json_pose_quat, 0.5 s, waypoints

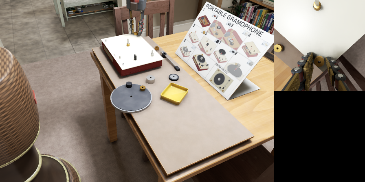R 768 272 110, -1 0 -100, -73 68 1, 31. Base. Camera 294 -766 658, 32 69 -65, 91 -42 0
{"arm": {"position": [0.768, 0.272, 0.110], "rotation": [0.003, 0.397, -0.918, -0.002], "gripper": 0.031}, "base": [0.000, 0.000, 0.000]}

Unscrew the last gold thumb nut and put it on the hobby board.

{"arm": {"rotation": [0.003, 0.299, -0.954, -0.002], "gripper": 0.018}}
